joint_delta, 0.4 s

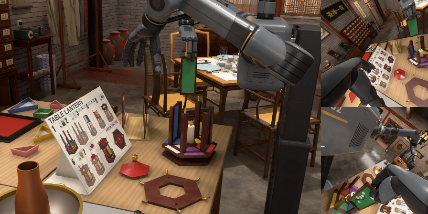R joints 74 82 -48 143 132 -58 -32, 328 -35 409, -2 8 -100, -28 95 9, 0, tips 17 38 123, 24 53 124, 6 52 124, -13 42 57. L joints -44 83 71 115 120 -84 -25, 388 447 473, -1 1 -100, -76 65 1, 96, tips 17 13 122, 29 -105 124, 6 -107 124, -18 -107 121. Torso joints 784. Base. Camera 113 1440 712, 21 -92 -33, -97 -23 3

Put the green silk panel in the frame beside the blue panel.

R497487490515495511492501t505534481i499481491m500482489r500499500 L500500501500500499500500t500500500i500499500m500501501r500500500 B500500500
